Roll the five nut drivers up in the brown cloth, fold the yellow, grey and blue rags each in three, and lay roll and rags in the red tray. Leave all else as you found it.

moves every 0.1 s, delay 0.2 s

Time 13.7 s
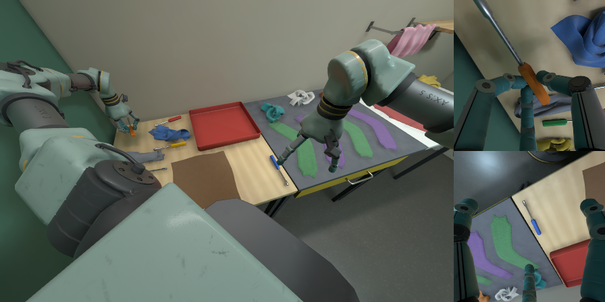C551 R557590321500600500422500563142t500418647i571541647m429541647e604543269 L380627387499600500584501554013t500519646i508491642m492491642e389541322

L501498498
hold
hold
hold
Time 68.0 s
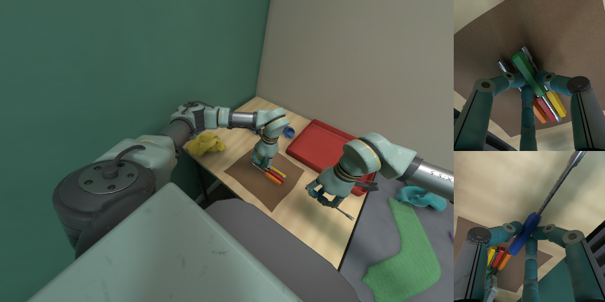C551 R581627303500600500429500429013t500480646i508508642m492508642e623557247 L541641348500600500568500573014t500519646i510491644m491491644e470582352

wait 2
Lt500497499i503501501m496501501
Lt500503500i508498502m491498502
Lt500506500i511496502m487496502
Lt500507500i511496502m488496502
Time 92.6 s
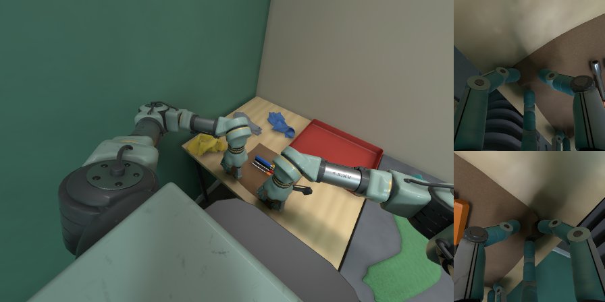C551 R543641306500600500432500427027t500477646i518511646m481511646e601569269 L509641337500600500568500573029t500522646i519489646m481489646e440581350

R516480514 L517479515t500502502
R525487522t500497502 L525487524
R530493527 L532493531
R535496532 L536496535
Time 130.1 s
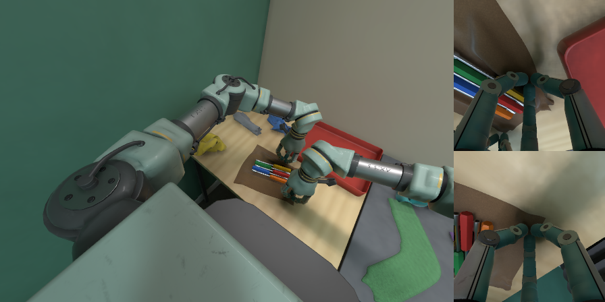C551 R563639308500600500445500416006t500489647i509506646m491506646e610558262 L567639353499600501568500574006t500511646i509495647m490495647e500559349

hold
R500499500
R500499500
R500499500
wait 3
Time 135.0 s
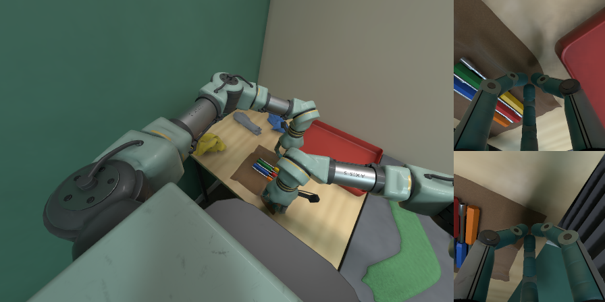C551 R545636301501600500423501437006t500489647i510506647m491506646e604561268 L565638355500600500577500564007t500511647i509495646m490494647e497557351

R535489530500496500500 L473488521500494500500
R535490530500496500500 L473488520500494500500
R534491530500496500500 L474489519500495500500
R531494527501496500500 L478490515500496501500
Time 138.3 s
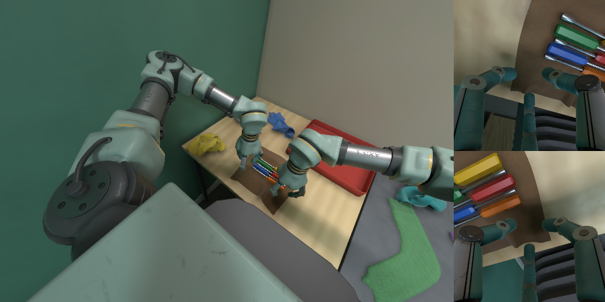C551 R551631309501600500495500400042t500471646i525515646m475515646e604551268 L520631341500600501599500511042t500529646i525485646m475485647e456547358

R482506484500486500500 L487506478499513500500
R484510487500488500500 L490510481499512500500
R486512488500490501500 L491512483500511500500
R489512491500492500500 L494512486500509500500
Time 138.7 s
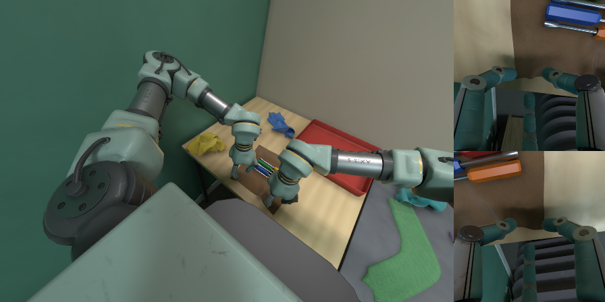C551 R544632303501600500516500401042t500471646i525515646m475515646e602551271 L514632332500600501600500491042t500529646i525485646m475485647e454547358

R491509493500493500500 L495509489500506500500
R495505495 L497505493500504500500
hold
hold
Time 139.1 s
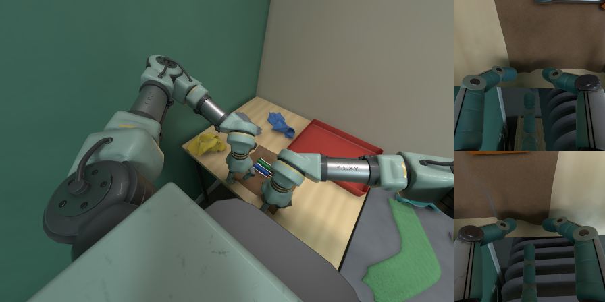C551 R539637299501600500527500404042t500471646i525515646m475515646e599554272 L512637327500600501598500479042t500529646i525485646m475485647e455550358

hold
R500503499500504500500 L501502499500496500500
R501506500500508500500 L501506499500493500500
R501510500500512500500 L501510500500491500500
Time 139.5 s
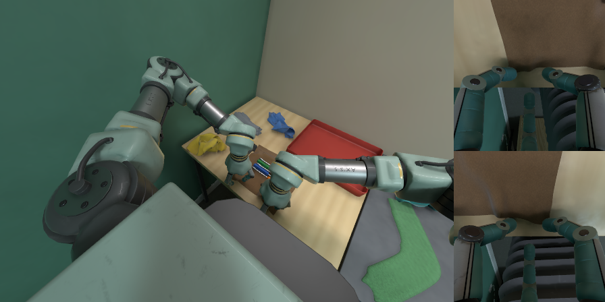C551 R539637299501600500529500404042t500471646i525515646m475515646e599554273 L511637326500600501597500477042t500529646i525485646m475485647e455551358

R502511500500512500500 L502511500500491500500
R501511499500510500500 L501510499500492500500
R501509499501506500500 L501508499
R500507499501503500500 L500507499500497500500
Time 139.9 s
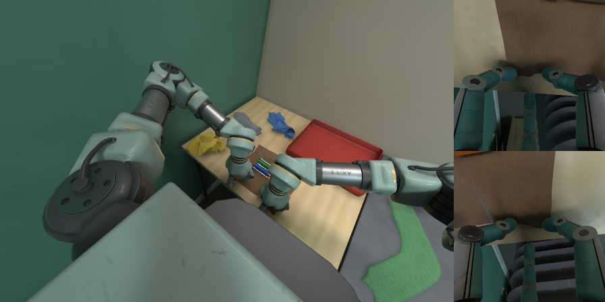C551 R539641299500600499516499401042t500471646i525515646m475515646e599558272 L512641327500600500599500488042t500529646i525485646m475485647e455554358

R500506499 L500506499
hold
hold
hold
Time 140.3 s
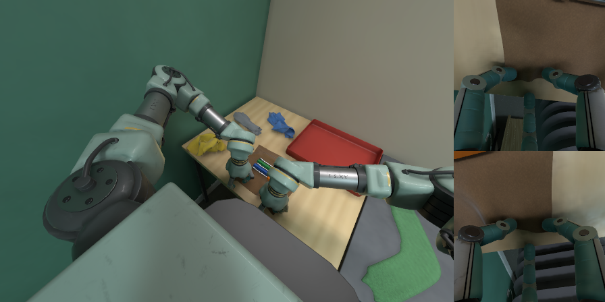C551 R539644299500600500512500401042t500472646i525515646m475515646e599561272 L512644327500600500600500492042t500528646i525485646m475485646e456556358

Rt500504500i497498500m504498500 Lt500496500i497502500m504502500
L500501499
R500501499 Lt500496500
Rt500504500i497498500m504498500 Lt500496500i497502500m504502500
Ri497498501 Lt500496500i497502500m504502500
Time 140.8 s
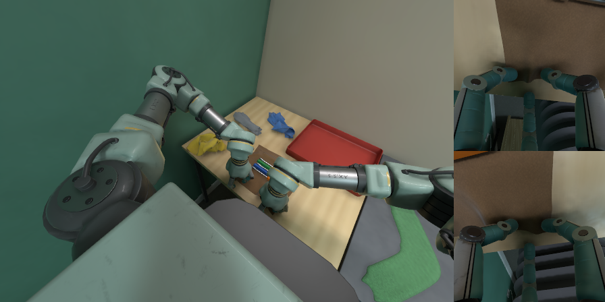C550 R537641302500600500511500401037t500474646i523514646m477514646e596558274 L509641330500600500600500491037t500526646i523486646m477486646e454553361

Rt500503501m503498501 Lt500496500m504503500
Rt500503501i497498501m503498501 Lt500496500i497502500m504503500
Rt500504500i497498500m504497500 Lt500496501i497502501
Rt500505500i496497500m505497500 Lt500496501m504502501
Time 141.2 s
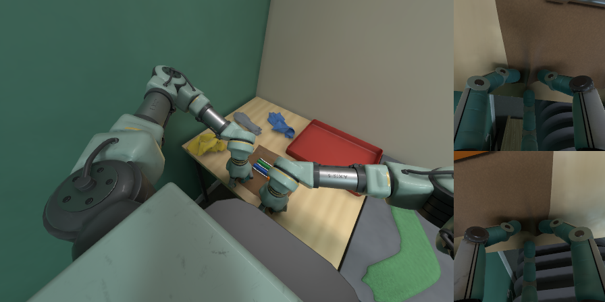C550 R537641302500600500511500401029t500478646i520512646m480512646e596558274 L509641330500600500600500491029t500521646i520488646m481488646e454553361

Rt500505500i496497500m505497500 Lt500496500i497502500m504502500
Rt500505500i496498500m505497500 L499501498t500495500i496503500m504503500
Rt500505500i496498500m505497500 Lt500495500i496502500m505503500
Rt500505500i496498500m505497500 Li496502500m504503500
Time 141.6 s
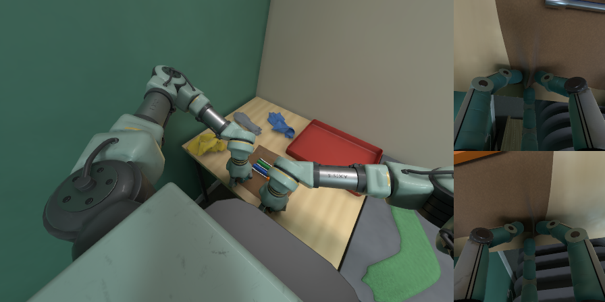C550 R536641302500600500511500401020t500483647i516509646m485509647e596558274 L510641330501600500600500491020t500517647i517490647m485491647e454553361

Rt500500499i496497500m505497500 Lt500501500i496502500m505503500
Rt500499500i496497500m505497500 Lt500501500i496502500m505503500
Ri496497500m505497500 Li496502500m505503500
Ri496498500m505497500 Li496502500m505503500
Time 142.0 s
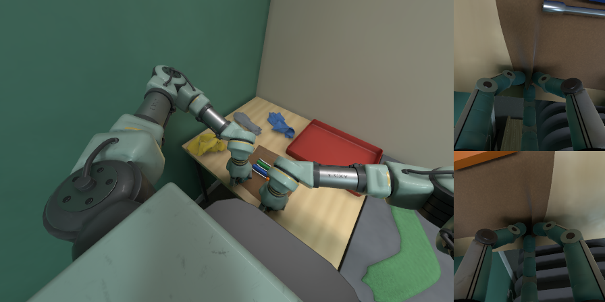C550 R536640302500600501511501401010t500486647i512507647m490506647e596558274 L510641329501600500600499491011t500513647i512493646m489494647e454553361

Ri495498500m505497500 Li496503500m505503500
Ri495498500m506497500 Li496503500m506503500
Ri496499500m506497499 Li495503500m506503499
Rt500511495i486493491m515493490 Lt500495498i493503496m508504496
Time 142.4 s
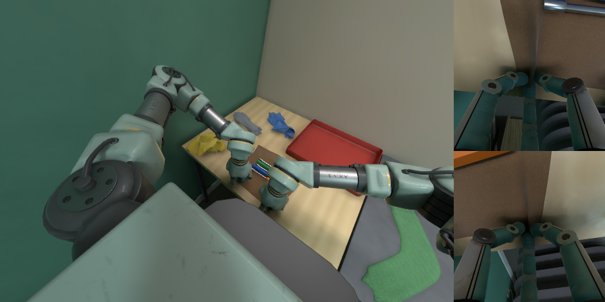C550 R536640302500600500511500401006t500484647i509504647m494503648e596558274 L510641329500600500600500491006t500515647i509495647m494497647e454553361

Rt500521489i474487480m526486478 Lt500484492i479510486m520510485
Rt500526484i466483470m534482468 Lt500475486i469516475m531516473
Lt500474484i466517471m534517469
Ri468483473m532487471
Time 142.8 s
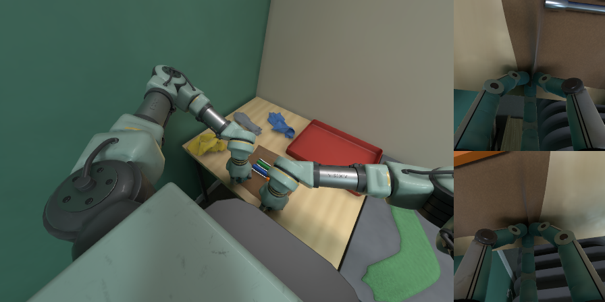C550 R537641302501600500511500401001t500488646i509502647m496498646e596558274 L509641330500600500600500491002t500512646i509497647m495499648e454553361

R500501499 Lm533518469
R499501499
Rm533486471 L500501499
R499501499
R499501500
L501501498
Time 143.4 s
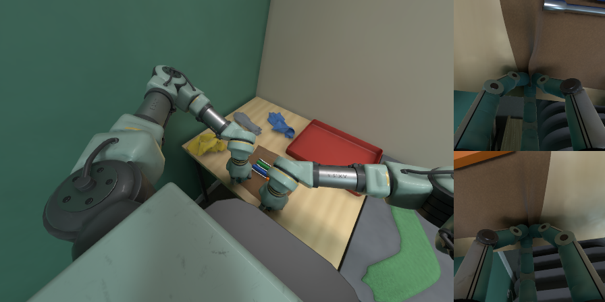C550 R536641302501600500511500401000t500490645i507503646m495498646e596558274 L510641330500600500600500491001t500511646i509496647m495499647e454553361

hold
R500501499
hold
hold
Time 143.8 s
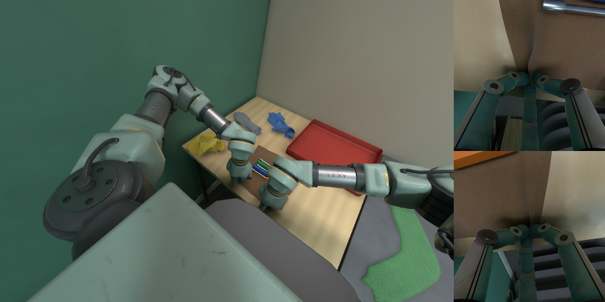C550 R536641303500600500511500401000t500490645i506503646m495498646e595558274 L510641329500600500600500491001t500511646i509496647m495499647e454553361

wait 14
R501498499500499500500 L500498499500501500500
R502495500500497500500 L501495500500502500500
R503492501500496500500 L502492501500503500500
R502489501500495500500 L502489501500503500500
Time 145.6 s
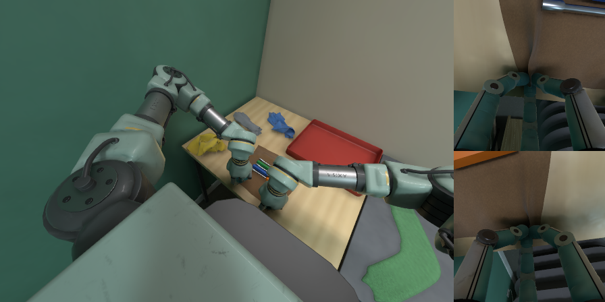C550 R536640303500600500511500401000t500490645i505503646m495498647e596558274 L510640329500600500600500490001t500511646i508496647m495499647e454553361

R502488500500495500500 L502488500500503500500
R502488501500495500500 L502488500500503500500
R502489501500496500500i471483474 L502489500500503500500
R501491500500497500500m536486468 L502490501501503500500e503490501
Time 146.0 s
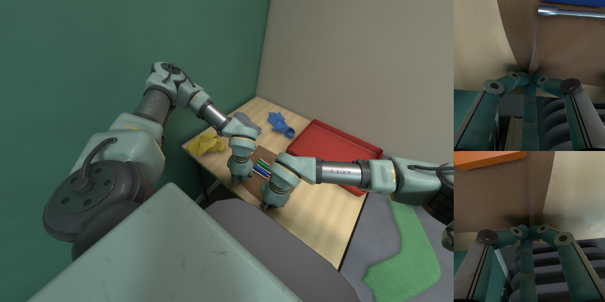C551 R540640301500600500518500402000t500491644i504503645m494498647e599558272 L513641327500600500599500488000t500511646i508496647m495499647e456554358

R501493499500498500500t500518488i477484477 L501493500
R500496499t500515490
Ri485480481m533496474
Rt500509494i489480485m531498477
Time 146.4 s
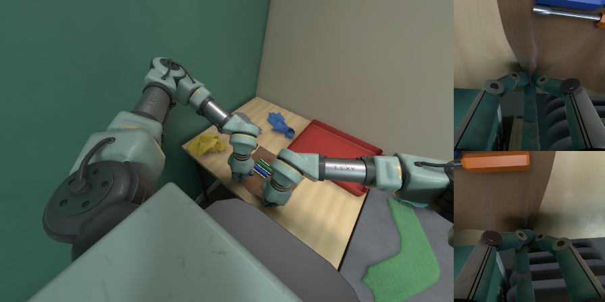C551 R540638302500600500522500402001t500501639i490507639m496487643e599556272 L514638328500600501599500485000t500511646i508496647m495499647e457551358

hold
Rt500509495i489479485m532498477
Rt500511494i486477483m535496473
Rt500513494i485476482
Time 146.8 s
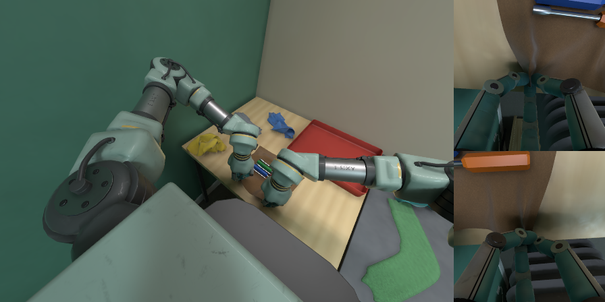C551 R540638302500600500522500402006t500504638i487508638m495487644e599556272 L514638328500600501599500485000t500511646i508496647m495499647e457551358

Rt500513494
Rt500513493
hold
hold
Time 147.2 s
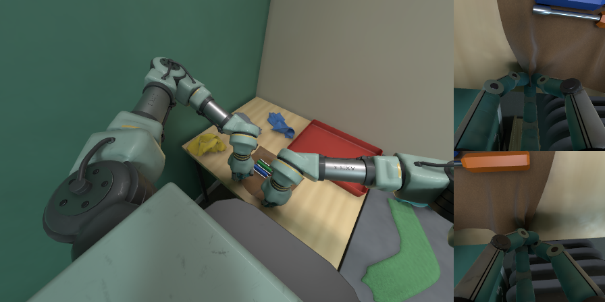C551 R540638302500600500522500402011t500507639i481507637m495488644e599555272 L514638328500600501599500485000t500511646i508496647m495499647e457551358

hold
Rt500511491
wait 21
Rt500510492
hold
hold
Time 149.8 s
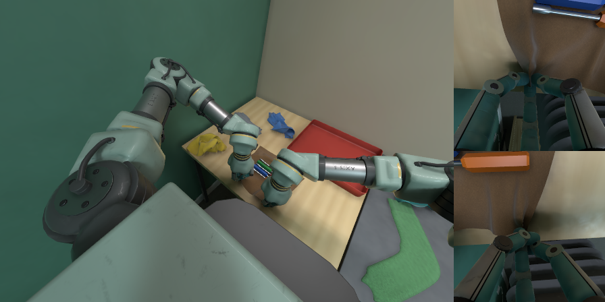C551 R540638302500600500522500402013t500509639i480507637m496487643e599556272 L514638328500600501599500485000t500511646i508496647m495499647e457551358

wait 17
Rt500510492
hold
hold
hold
hold
hold
hold
hold
hold
hold
hold
R499499498500501500500t500507494i492482486m529495477
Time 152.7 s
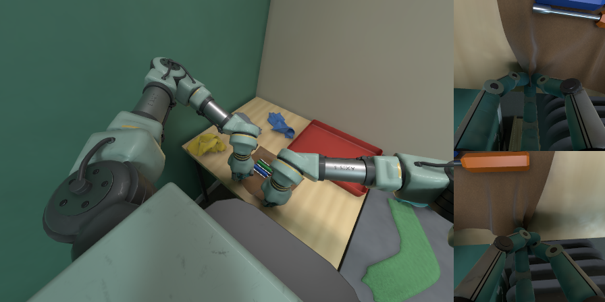C551 R540638302500600500522500402013t500509639i480506637m496486643e599556272 L514638328500600501599500485000t500511646i508496647m495499647e457551358

R498500498500502500500t500492502i507492499m512503491
R497501497500503500500t500471507i530505508m489520502
R497501497500504500500t500465508i538510510m479526504
R497501497500504500500t500466508i543511510m478530503
R497500498500504500500t500480504i534507505m482522501
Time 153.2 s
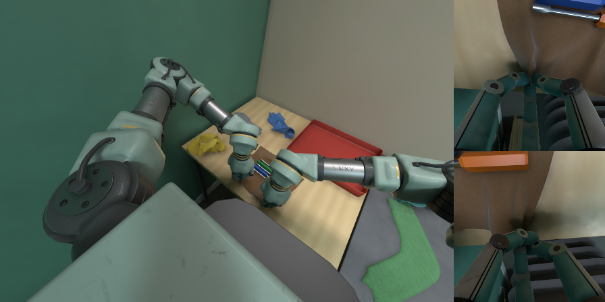C551 R540639301500600500519500402003t500499640i489509638m490489643e599556272 L514638328500600501599500485000t500511646i508496647m495499647e457551358

R498500498i516502502m493509500
Rt500497500i505499501m499502501
Ri498499500m503499501
hold
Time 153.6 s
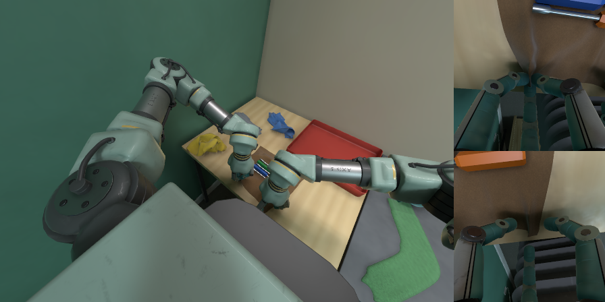C551 R539639301500600500515500401046t500471648i528516647m472516646e598557273 L514638328500600501599500485000t500511646i508496647m495499647e457551358

hold
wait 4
R499501499500499500500t500502500i499499500m501499500
R499504499500498500500t500505498i494497498m506496498
R498507498500497500500t500504500i497499500m503498500
